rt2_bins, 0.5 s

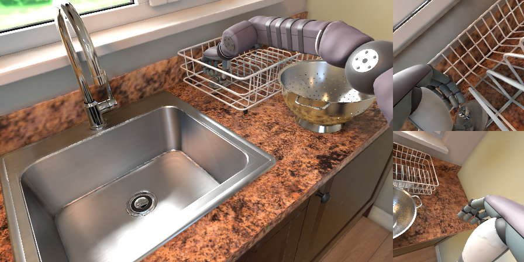R 482 88 1424, 0 0 -100, 100 0 0, 114, tips 15 -24 137, 21 109 141, 4 109 141, -13 110 136, -28 111 118. L 786 627 1065, 24 14 -96, -83 -48 -28, 34, tips 15 -17 140, 21 -65 141, 4 -66 141, -12 -66 136, -27 -69 121. Camera -124 578 1484, 80 13 -59, 10 -99 -9

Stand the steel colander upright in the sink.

0 128 128 128 128 128 128 0 128 128 128 128 128 128 128 128 128 128 128 128 128 128 128 107 97 191 103 143 160 176 128 125 127 128 127 128 128 128 128 128 128 128 128 127 128
